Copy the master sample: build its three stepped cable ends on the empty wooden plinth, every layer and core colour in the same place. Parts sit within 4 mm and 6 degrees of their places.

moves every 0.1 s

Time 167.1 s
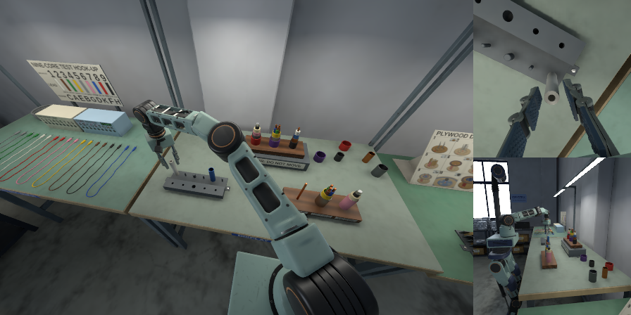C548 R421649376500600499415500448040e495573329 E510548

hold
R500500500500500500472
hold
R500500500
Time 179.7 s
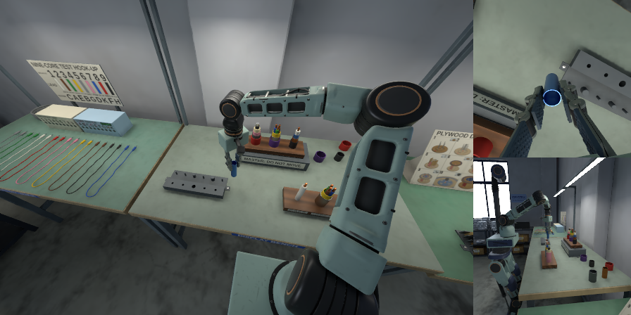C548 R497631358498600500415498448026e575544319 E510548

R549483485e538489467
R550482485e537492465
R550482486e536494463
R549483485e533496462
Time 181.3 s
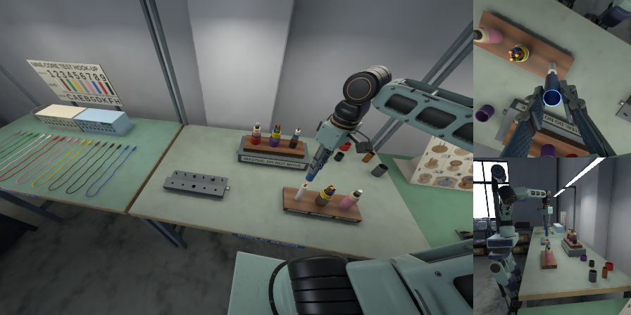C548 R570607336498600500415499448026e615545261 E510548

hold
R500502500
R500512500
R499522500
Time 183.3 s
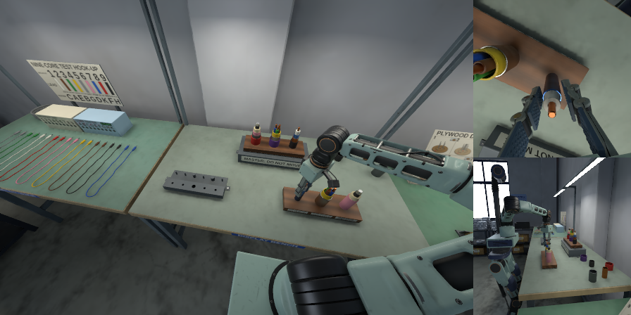C548 R569647336498600500415499448040e621560266 E510548

hold
hold
hold
R500485501
R500470501e497489495
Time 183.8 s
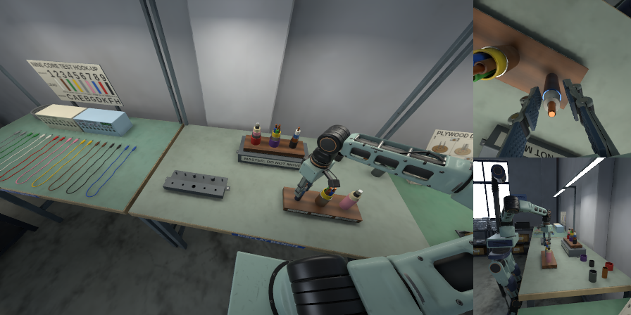C548 R569644336498600500415499448040e621559266 E510548

R500461500e496486493
R500459500e495484493
R500462500e494484494
R500468500e495488495
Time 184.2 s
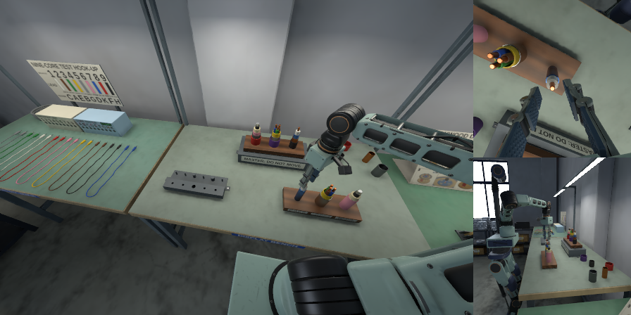C548 R570627336498600501415499448040e619552263 E510548

R500482500e497493498
hold
hold
hold
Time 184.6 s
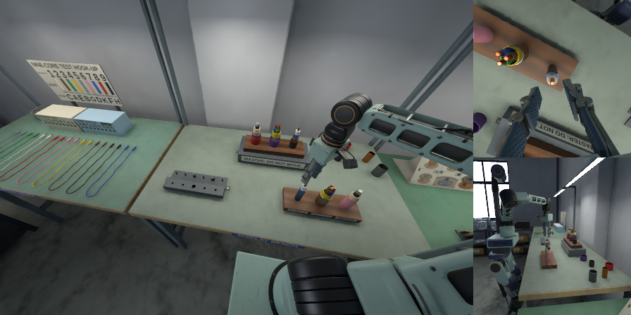C548 R570622336498600500415499448040e618551262 E510548

hold
B500497500
B500492500
B500487500
B500483500
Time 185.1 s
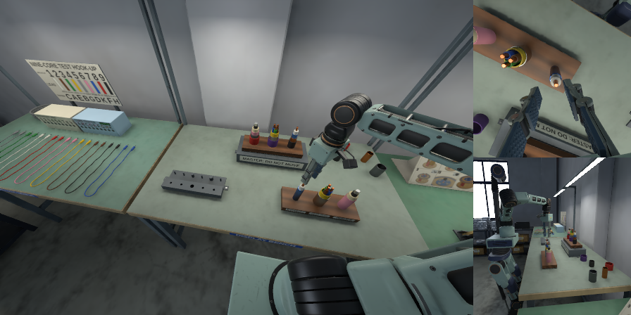C548 R570622336498600500415499448040e618551262 E510548

B500478500
B500474500
B500470500
B500468500
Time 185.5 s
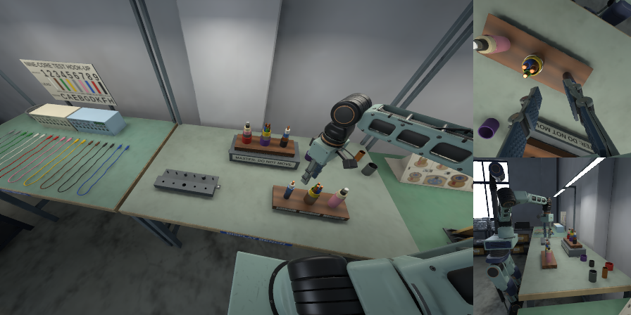C548 R570622336498600500415499448040e618551262 E510548

B500466500
B500465500
B501463500
B501463500
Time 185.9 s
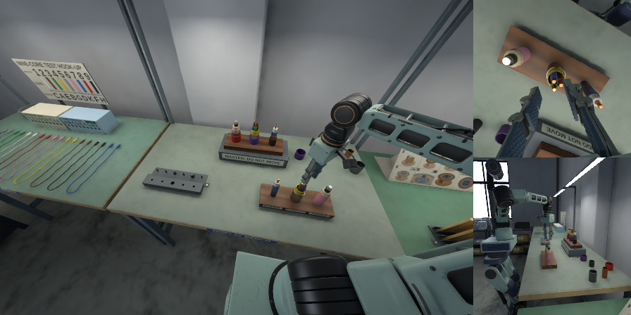C548 R570622336498600500415499448040e618551262 E510548

R500500500 B500464500
B500466500
B500469500
B500472500
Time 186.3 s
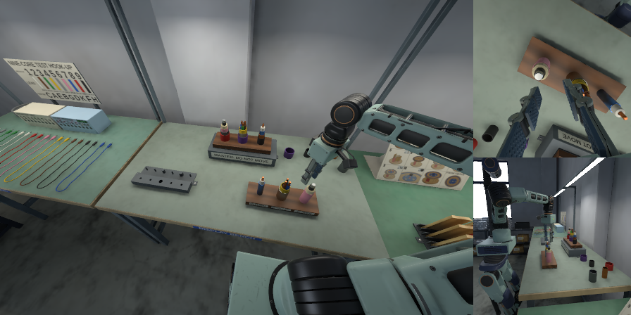C548 R569622336498600500415499448040e618551262 E510548

B500476500
B500480500
B500484500
B500489500
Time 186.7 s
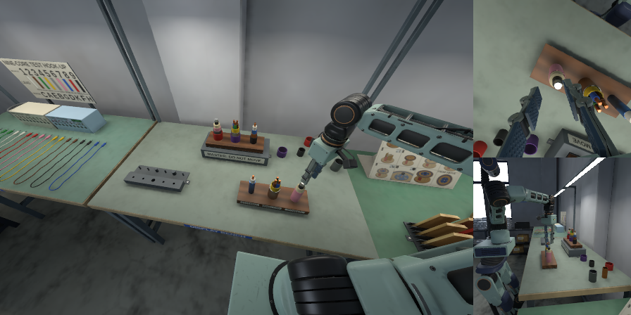C548 R569622336498600500415499448040e618551262 E510548

B500494500
hold
hold
hold
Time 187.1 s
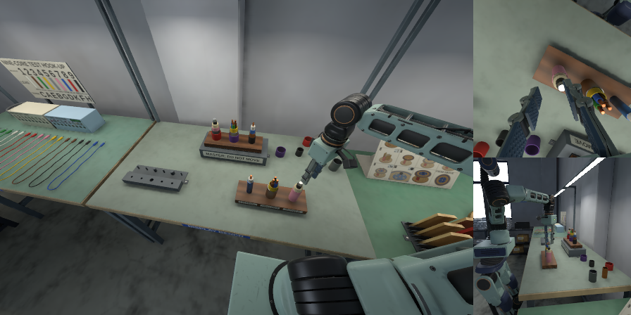C548 R569622336498600500415499448040e618551262 E510548

hold
hold
R512500509500500500532
R525500519
